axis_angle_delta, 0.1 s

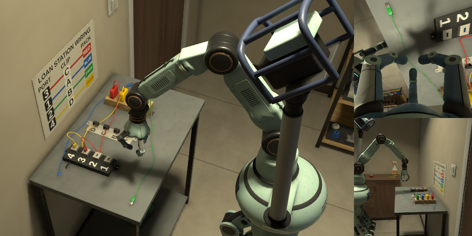R 466 110 133, 0 10 -99, 69 -72 -8, 27, tips 0 -21 132, 18 10 132, -19 11 132. Base. Camera -17 1139 1435, 22 -68 -70, -93 -36 5

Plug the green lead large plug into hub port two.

position: -1.9 4.4 -0.6; rotation: 0.08 0.11 -0.99 15.1; gripper: 2.7; thumb: 0.0 -0.1 0.1; index: 0.0 0.0 0.0; middle: -0.1 0.1 0.0
base: 0.0 0.0 0.0
